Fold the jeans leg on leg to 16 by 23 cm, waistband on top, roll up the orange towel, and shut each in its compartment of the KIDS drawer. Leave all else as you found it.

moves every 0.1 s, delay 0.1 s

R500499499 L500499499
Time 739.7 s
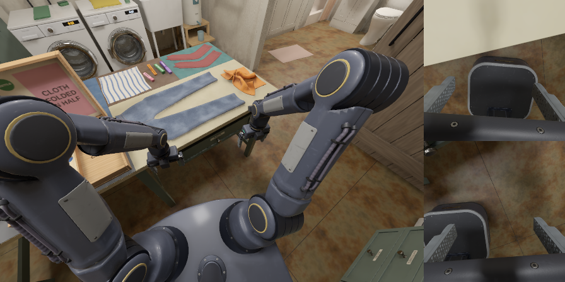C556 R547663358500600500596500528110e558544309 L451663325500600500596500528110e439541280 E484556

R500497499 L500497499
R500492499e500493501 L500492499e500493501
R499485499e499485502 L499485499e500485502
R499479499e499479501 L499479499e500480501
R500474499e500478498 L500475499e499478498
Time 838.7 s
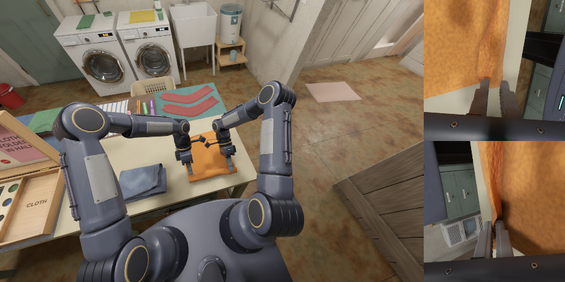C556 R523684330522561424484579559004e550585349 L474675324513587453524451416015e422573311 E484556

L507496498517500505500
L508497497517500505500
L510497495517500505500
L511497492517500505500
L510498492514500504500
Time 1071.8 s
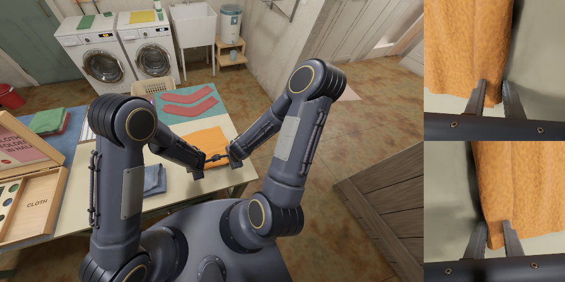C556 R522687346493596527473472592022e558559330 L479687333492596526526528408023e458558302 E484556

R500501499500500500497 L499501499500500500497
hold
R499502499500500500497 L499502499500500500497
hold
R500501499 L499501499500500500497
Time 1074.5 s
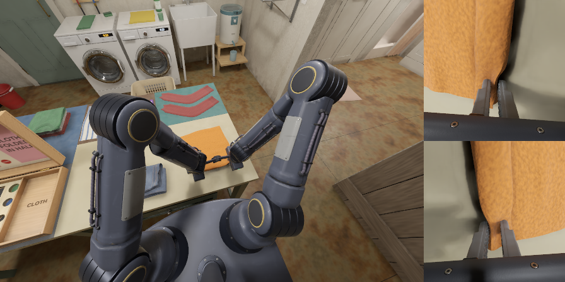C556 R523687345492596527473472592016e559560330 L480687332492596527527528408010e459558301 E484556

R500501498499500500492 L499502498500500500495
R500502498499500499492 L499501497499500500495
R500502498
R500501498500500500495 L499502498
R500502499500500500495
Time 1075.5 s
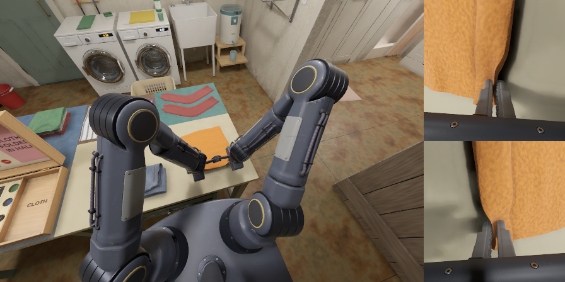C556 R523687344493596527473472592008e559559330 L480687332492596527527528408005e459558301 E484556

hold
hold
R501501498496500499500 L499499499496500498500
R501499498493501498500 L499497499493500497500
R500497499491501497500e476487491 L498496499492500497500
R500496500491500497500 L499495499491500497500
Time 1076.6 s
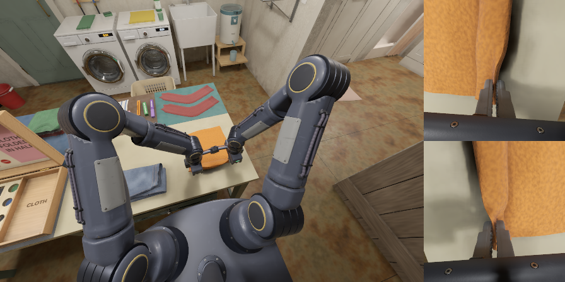C556 R523683345500600503472497596006e556555326 L479683332499600503528503404005e436563307 E484556

R498496502486500496500 L499496502486500496500
R499497503485500496500 L499497503486500496500
R499498503485500496500 L499498503485500496500
R498498504486500496500 L498498504485500495500
R498498504486500496500 L498498504485500495500
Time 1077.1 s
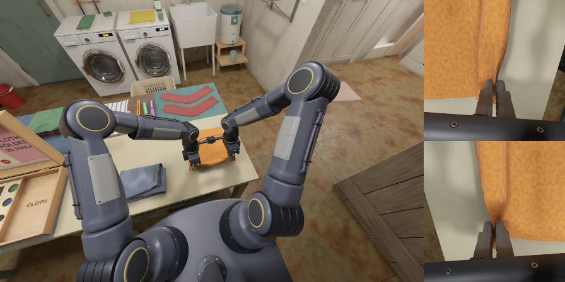C556 R522681346506597478473522594005e558563333 L479681334506598479527478406005e425574313 E484556

R498498504485500496500 L498499504486500496500
R498499504485500495500 L498499504486501496500
R498500504485500495500 L498500504485500496500
R498501504486500496500 L498501504485500496500
R499502504487500496500 L498503504486500496500
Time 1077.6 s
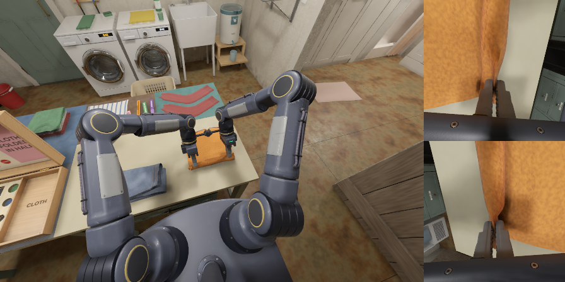C556 R521681349514586451476551583005e554574342 L478680337514586451524449417005e423587319 E484556

R499504504489500496500 L498504505489500497500
R498505505493500498500 L498505505493500498500
R498505505498500500500 L498505505499500500500
R499504504503500500500 L498504504503500501500
R499502502 L499502502
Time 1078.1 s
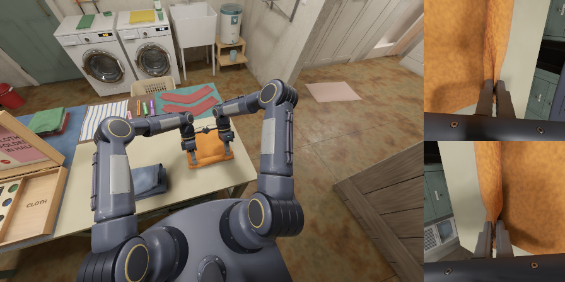C556 R520683352517576438478564573004e550584348 L477683340518577438521436426005e425598322 E484556

hold
hold
R500500499
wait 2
R500498499 L499498499
R500497499 L499495499499500500500
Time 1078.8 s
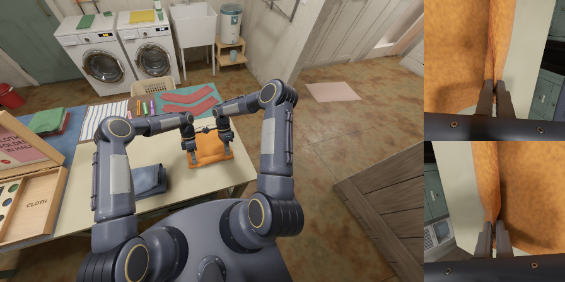C556 R520684353517578440478562575005e550584348 L477683341517578440522438425005e425597322 E484556

R500496499499500500500 L499493500
R499496499498500500500 L500493502498500499500
R499497500496500499500 L499495503497500499500
R500498500495500499500 L498498503495500499500
R500499500495500499500 L498499504495500498500
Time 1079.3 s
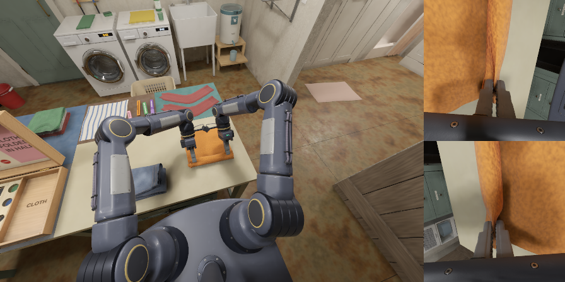C556 R520682354518576437479565573004e549584348 L476681342518576438521435427005e425598323 E484556

R500500500496500499500 L498500505496500498500
R499501500499500499500 L498502505
R499501501501500500500 L498504505501500501500
R499500501502500500500 L498504504502500501500
R499500500502500500500 L499503502
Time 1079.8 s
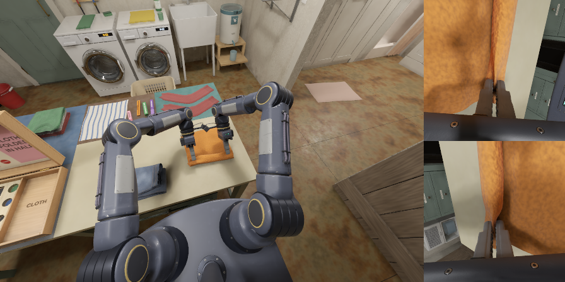C556 R520683354518574435479568571004e548587349 L476682345519574435521432429005e427602324 E484556

L499502500
R500500499
hold
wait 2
R500499499502500501500 L500499499503500501500
R500499499506500502500 L500499499507500502500
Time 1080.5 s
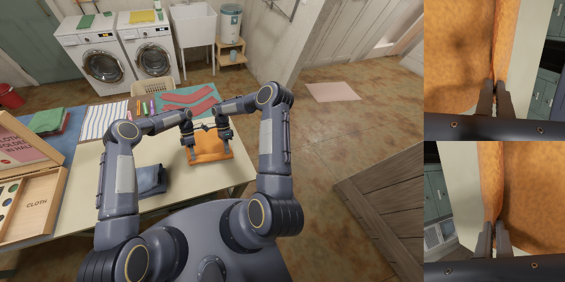C556 R520683355518575436479567572004e548586349 L475683346519574435521433429005e428603324 E484556

R500499499509500503500 L500500499510500503500
R499499499512500503500 L499500499512500503500
R499499500513500503500 L499500500514500504500
R499499500514500504500 L500500500515500504500
R499500500514500504500 L500500499515500504500
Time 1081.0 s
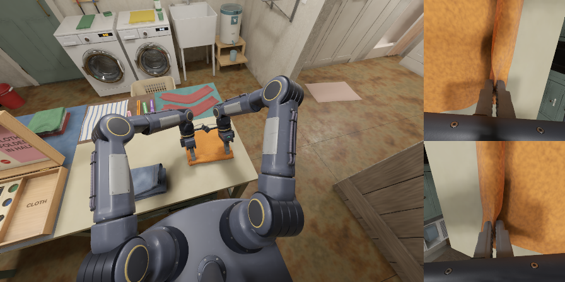C556 R520683355515585449476553582004e552578345 L475683346515585450524448418005e425593321 E484556

R500500500514500504500 L499500499514500504500
R500500500514500504500 L499500500514500504500
R500500500514500504500 L500500500514500504500
R499499500511500503500 L500500499511500503500
R499499500508500502500 L500500499508500502500
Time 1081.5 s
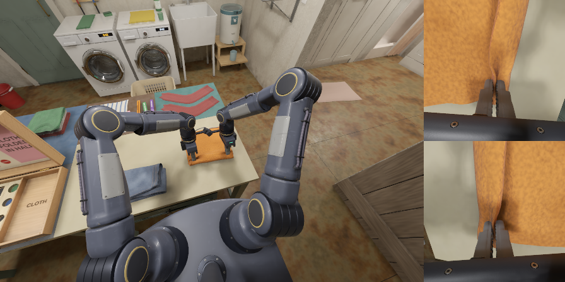C556 R520683355508596473473529592004e556568338 L475683346508596474527473408005e426581317 E484556

hold
R500500499502500501500 L500499499502500501500
hold
hold
hold
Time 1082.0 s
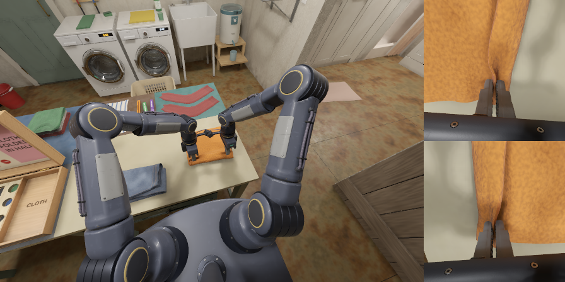C556 R519683355505598479473521594004e556566336 L475683346506598480527480406005e427578315 E484556

R499499502505500501526 L498501503504500501525
R498499505509500502500 L497501506508500502500
R498499506511500503500 L497500506511500503500e504491496
R498499506510499503500 L497500506510500503500
R498499504507499502500 L498500504506500502500
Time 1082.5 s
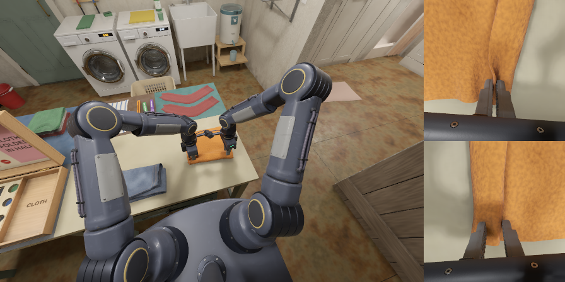C556 R519683357503599488472513595022e556563334 L475683348504599488528487405005e428575314 E484556

R499500501503500500500
hold
hold
hold
L501496500502500500512
L501493500504500501500
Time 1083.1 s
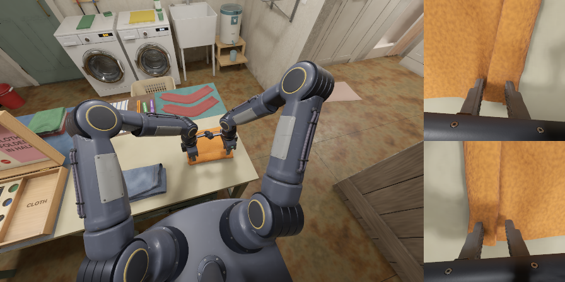C556 R519683359502600495472505596030e555562333 L474683349501600495528495404030e429574313 E484556

L501490498506500502500
L502489496508499502500
L502491492509500502500
L503494489510500503500
L503498488511500503500
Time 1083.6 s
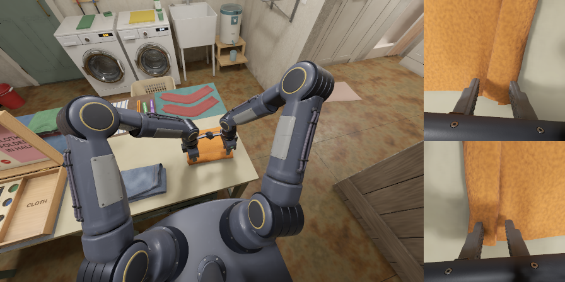C556 R519683359502600495472505596030e555562333 L475679348498600506528507404042e432566309 E484556

R500499499 L503501489511500503500
L502502490508500503500
L502502492506500502500
hold
hold
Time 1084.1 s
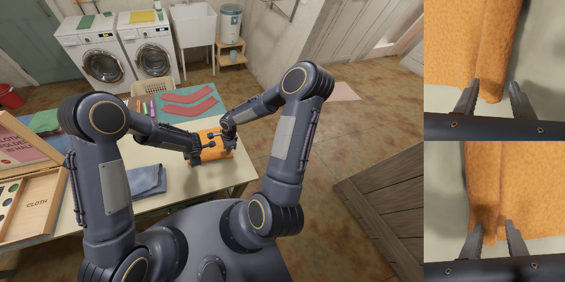C556 R519683359502600495472505596030e555562333 L477680343493597523527524407042e444559304 E484556

L499500499
hold
L500500499500500500495
L500501499
L499504499501500500500
L499507499
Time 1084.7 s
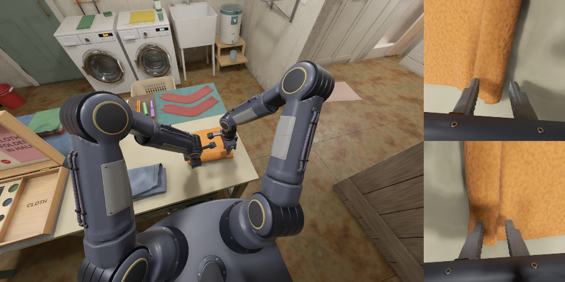C556 R519683359502600495472505596030e555562333 L477680343493597523527524407042e444559304 E484556

L499508500501500501500
L499509500502500501500
L499509500
L500507499
L499505500501500500500
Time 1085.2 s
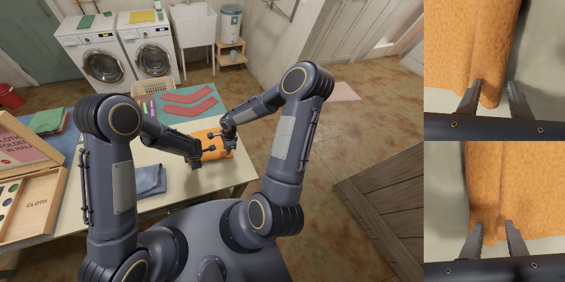C556 R519683359502600495472505596030e555562333 L476685344492596526527527408037e449560305 E484556

hold
hold
hold
R499496499501500501505
R499493499503500501500
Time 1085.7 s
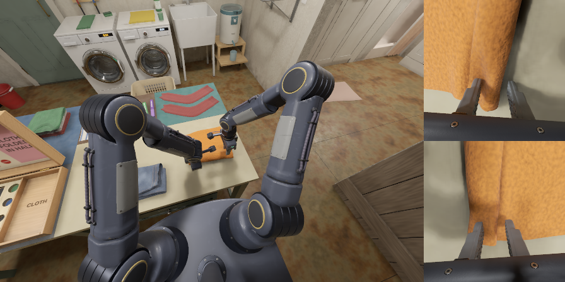C556 R519683359502600495472505596030e555562333 L476686344492596527527528408037e450561306 E484556

R498490497507500502500
R498489495510500503500
R499492492512501503500
R500495489512500503500
R500499487512500503500
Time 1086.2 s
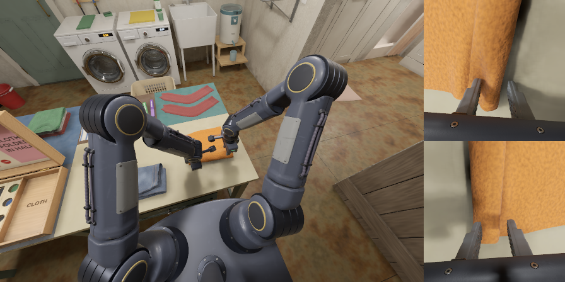C556 R518679356497599511472489595035e554555327 L476686344492596527527528408037e450561306 E484556

R501501488511500503500e474487488
R501502490509500503500e476492493
R501503492506500502500e482496497
R499502494e489499499
Re496500500
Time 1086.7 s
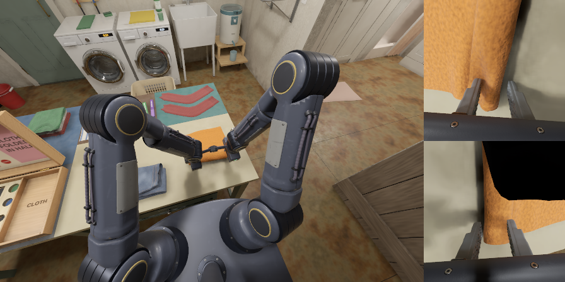C556 R519680351492596526473473592035e543549321 L476686344492596527527528408037e451561306 E484556

hold
hold
R500502499
R500504500
R500506500
R499508501
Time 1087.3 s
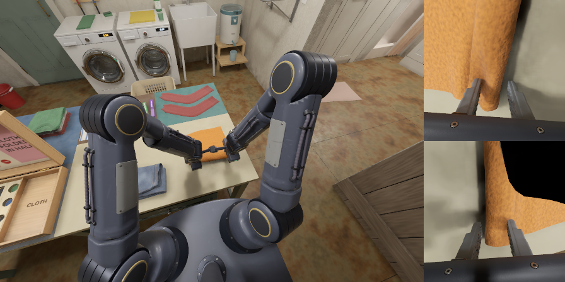C556 R519681351493596526473473592035e543550322 L476686344492596527527528408037e450561306 E484556

R500509501
R499508501
R499506501
R499504500
hold
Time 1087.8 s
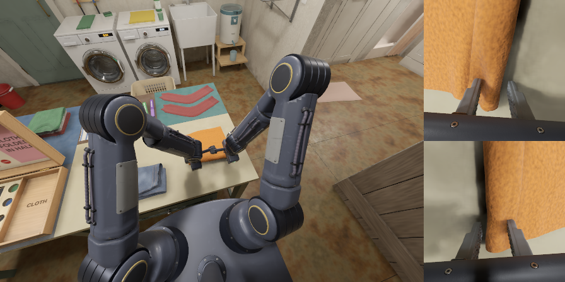C556 R518685352493596527473472592035e545554327 L476686344492596527527528408037e450561306 E484556

R500501499
hold
hold
hold
L499501499
R500501499
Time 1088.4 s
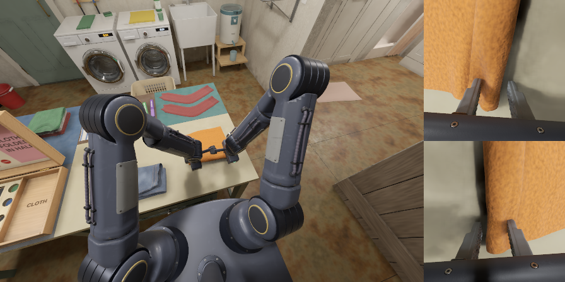C556 R518686353492596527473472592035e546555328 L476686344492596527527528408037e450561306 E484556

L499501499
hold
L500501499
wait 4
R500501499500500500497 L500500499500500500497
hold
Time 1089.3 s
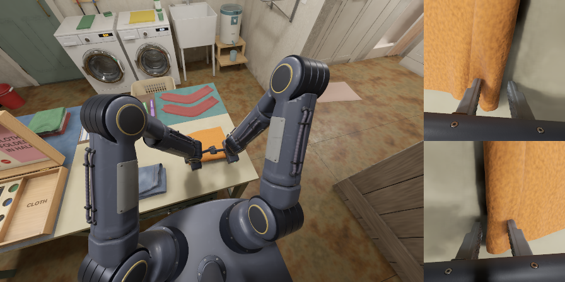C556 R518686353492596527473472592035e546555328 L476686344492596527527528408037e451561306 E484556

R500500498
R500500498500501500497
L500501498500500500497
R500501498499500500497
R500501498 L500500498500500500497
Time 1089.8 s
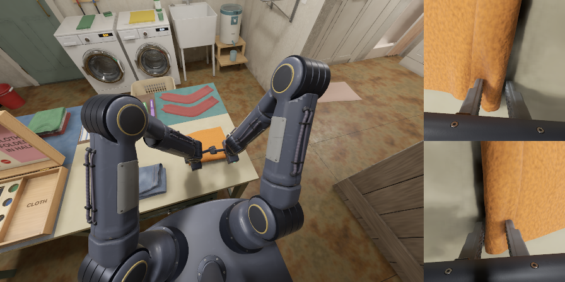C556 R518686353492596527474472592027e547556329 L476687344492596527527528408031e451561306 E484556

R500502499500500500497
L499501499500500500497
R500501498500500500497
R500501498 L499501499499500500497
R500502499499500499497
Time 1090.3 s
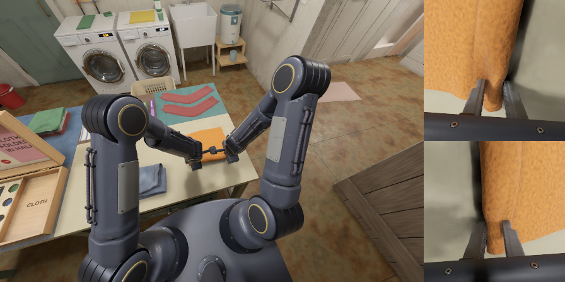C556 R518686353492596527473471592022e547556329 L476686344492596527526528408023e451561306 E484556

L499502498500500499497
hold
L500502498500499500497
hold
L499502498499500500500
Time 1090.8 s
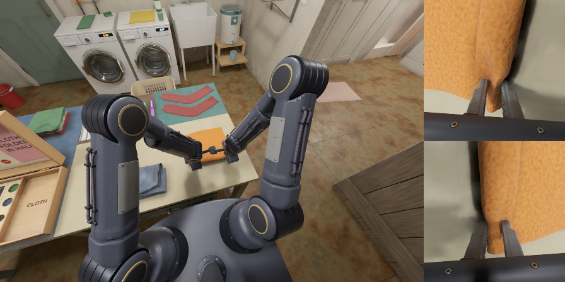C556 R518686353492596527473472592021e546556329 L476687344492596528527529408019e452561306 E484556

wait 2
R501501498
L500502498
R501502498 L500502497
R501502497
L500502497
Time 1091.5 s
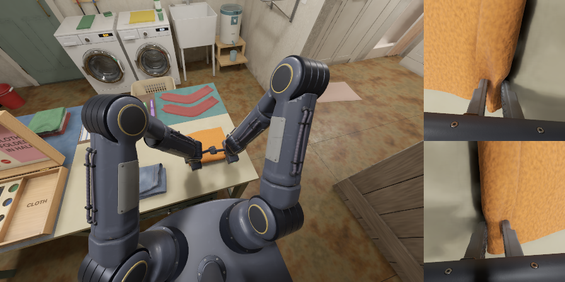C556 R518686353492596527473472592021e546556329 L476687344492596527527528408019e452561306 E484556

hold
R500502497 L500502497
L500502496
R501502497
R501502497
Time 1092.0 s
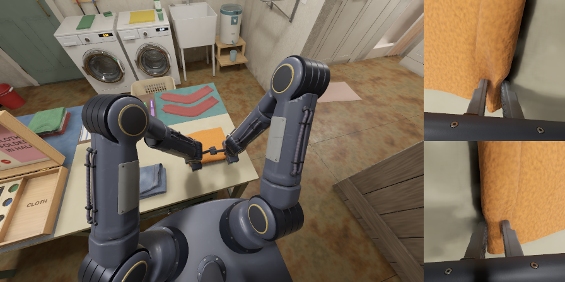C556 R518686352492596527473472592021e547556329 L477687343492596527527528408019e452561306 E484556

L499503497
R501502497
L500502496
hold
hold
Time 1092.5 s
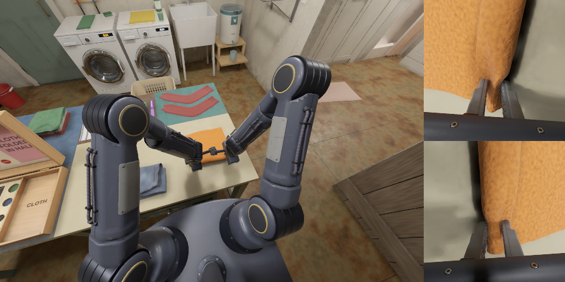C556 R519687352492596527473472592021e547556329 L477687343492596527527528408019e452561305 E484556

hold
R500502498499500500495 L499502498499500500495
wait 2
R500501497
R501501498500500500495
L500501498499500500495
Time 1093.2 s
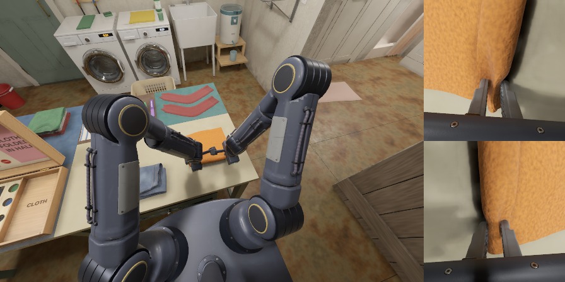C556 R519686352492596527473472592018e547556329 L477687343492596527527528408017e452561305 E484556

R500502499499501500495
L499502498
R501503499500500499500 L499502498500500500496
L499502498500500500496
R501502499499500500496 L499503499499499500505
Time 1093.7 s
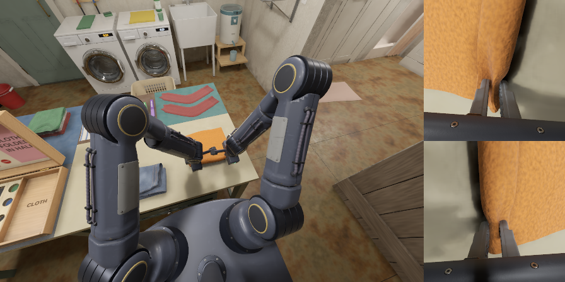C556 R519686352492596527473472592014e548556329 L477686343492596527526528408014e452561305 E484556

R501502499499500500505
hold
R500503499500501499500
hold
hold
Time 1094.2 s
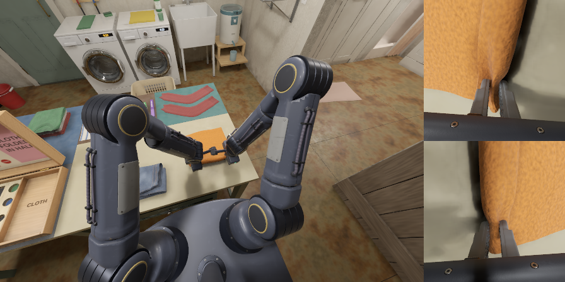C556 R519686352492596527473472592014e548556329 L477686343492596527527528408013e452561306 E484556

hold
R502502498497500499500 L500501494498500499500
R502501498495500498500 L501500491496501498500
R502500497494500497500e476494495 L501500491495500498505
R501499498494500498505 L501499493494500498500
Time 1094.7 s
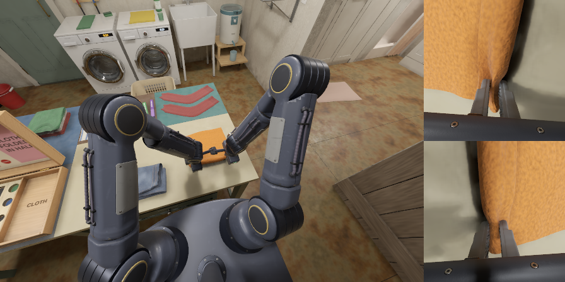C556 R519686351493597524473475593014e544554327 L477686341493597525527526407012e450561305 E484556

R501499500495500498500 L500498494494500498500
R500498500494500498500e513504503 L500498495493500498500
R500496501490501497500 L500496498490500497505
R499495501486500496505 L499493500486500496500
R499495502484500495500 L498493502484500495505
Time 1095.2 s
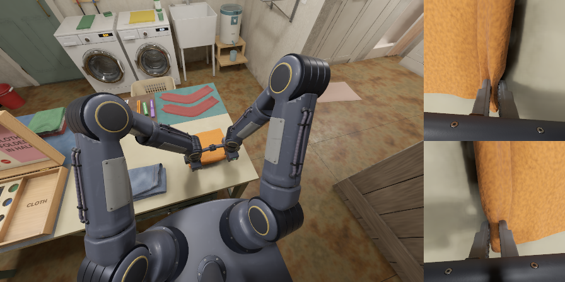C556 R519684352497599512472487595012e547554327 L478684340497599513527513405010e440563308 E484556

R498496502484500496500 L498494502484500495500
R498496502484500496500 L498495503484500495500
R499497503485500496500 L499496503485500496500
R499497504485500495500 L498497504485500496500
R499498504485500495500 L498497505484500495500
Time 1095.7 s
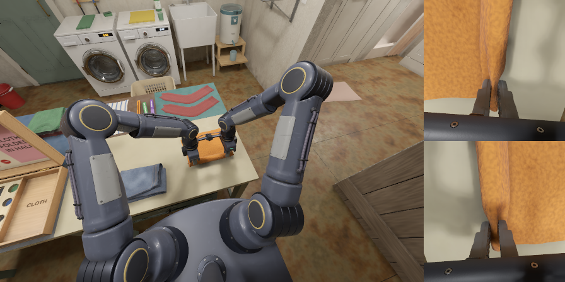C556 R518682353505599483472517595012e555563334 L477681341505599484527483405010e427573313 E484556

R498498503485500495500 L498497505484500495500
R498499503485500495500 L498498504485500495500
R498499504484500496500 L498499505485500496500
R498499504485500496500 L497501506485500496500
R499500504485500495500 L498501506484500496500
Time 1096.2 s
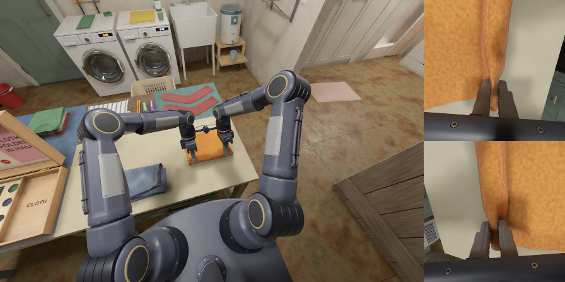C556 R518682356513589456475545585012e551574343 L476680344513589457524455414010e424587319 E484556

R499501504486500495500 L498502506485500496500
R498502505489500496500 L497503507489500497500
R498503506492500497500 L497504507492500498500
R498503505495500498500 L497504506495500499500
R499502503497500499500 L498504504497500499500
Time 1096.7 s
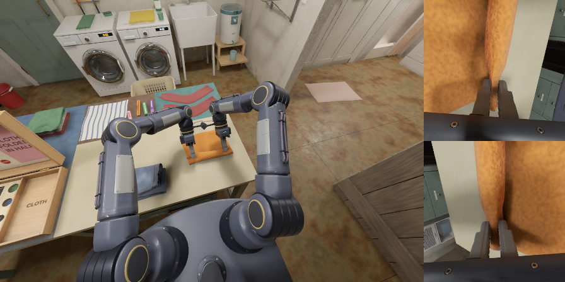C556 R517683359519576437479566572012e545587349 L475682348518576438521435427010e429602324 E484556

R499501501499500500505
R500501500
hold
hold
hold
